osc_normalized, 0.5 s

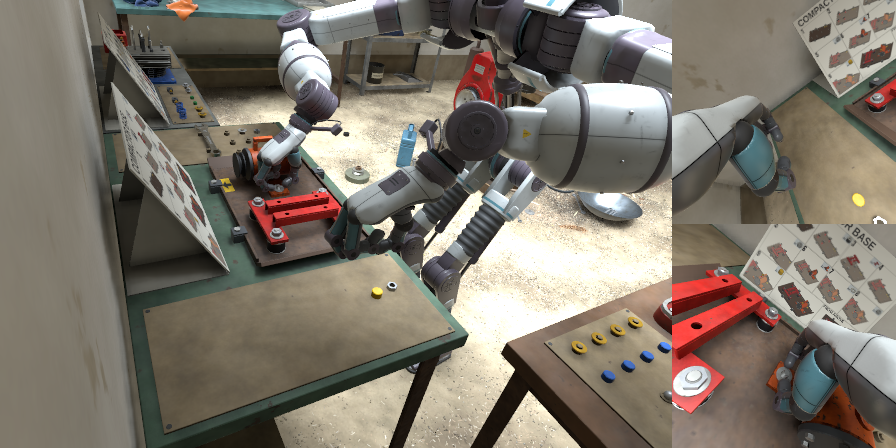R 620 -66 18, 0 0 -100, 99 14 0, 11, tips 24 35 133, 26 78 135, 8 54 86. L 649 417 175, 0 0 -100, -100 9 0, 16, tips 24 -33 133, 26 -84 135, 9 -54 93. Base. Camera 979 856 608, -42 -70 -57, -89 44 12

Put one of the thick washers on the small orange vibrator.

[-0.001, 0.001, -0.022, 0.000, 0.000, 0.000, 0.85, 0.000, 0.000, 0.000, 0.000, 0.000, 0.000, 0.000, 0.000, 0.000, 0.000, 0.000, 0.000, 0.000, 0.000, 0.000, 0.74, 0.000, 0.000, 0.000, 0.000, 0.000, 0.000, 0.000, 0.000, 0.000, 0.000, 0.000, 0.000]
